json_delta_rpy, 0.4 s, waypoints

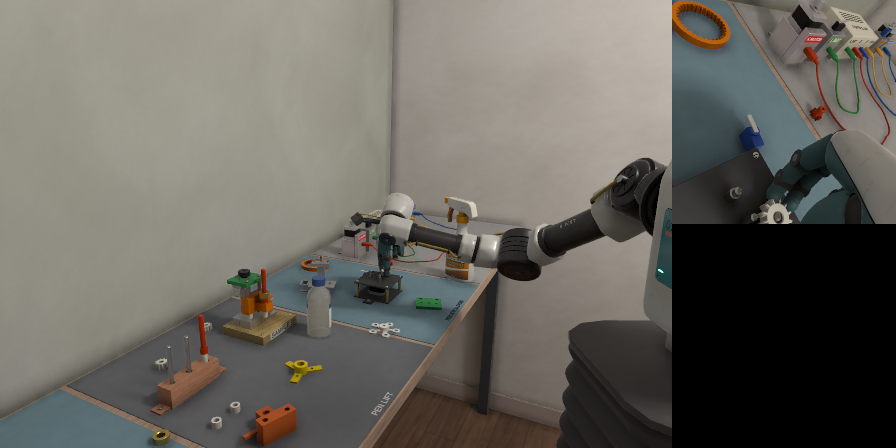R 421 -679 70, 0 1 -100, 3 -100 -1, 22, tips 15 26 124, 24 63 125, 6 64 125, -10 42 57, -22 42 52. Base. Camera 528 661 567, 2 -96 -26, -100 -2 -1

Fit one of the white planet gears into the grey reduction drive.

{"arm": {"position": {"x": -0.3, "y": 0.3, "z": -6.7}, "grip": 0.07, "thumb": {"thumb_x": 1.1, "thumb_y": 5.7, "thumb_z": -1.2}, "index": {"index_x": -0.5, "index_y": -3.3, "index_z": -1.2}, "middle": {"middle_x": 0.0, "middle_y": -2.1, "middle_z": -0.8}, "ring": {"ring_x": -0.3, "ring_y": 0.3, "ring_z": -0.9}, "little": {"little_x": 0.3, "little_y": 0.0, "little_z": 0.1}}, "base": {"forward": 0.2, "left": 0.0, "turn_left": 0.0}}
